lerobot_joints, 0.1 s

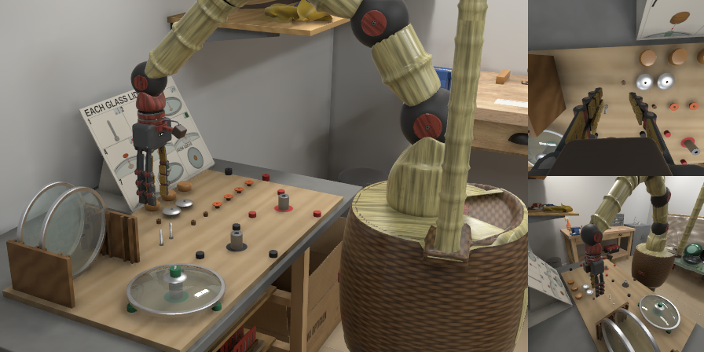R joints 3 32 21 83 1 44 6, 671 -28 111, -1 1 -100, -17 -99 -1, 54. Torso joints 255. Base. Camera -52 1391 772, 28 -89 -37, -95 -30 1
{"j1.pos": 2.8, "j2.pos": 31.7, "j3.pos": 20.9, "j4.pos": 83.2, "j5.pos": 0.7, "j6.pos": 44.4, "j7.pos": 6.5, "grip.pos": 41, "t1.pos": 255.4, "forward.pos": 0.0, "left.pos": 0.0, "turn_left.pos": 0.0}

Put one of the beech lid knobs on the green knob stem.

{"j1.pos": 6.2, "j2.pos": 36.3, "j3.pos": 19.5, "j4.pos": 78.1, "j5.pos": 0.1, "j6.pos": 46.0, "j7.pos": 3.4, "grip.pos": 41, "t1.pos": 255.4, "forward.pos": 0.0, "left.pos": -0.1, "turn_left.pos": 0.0}
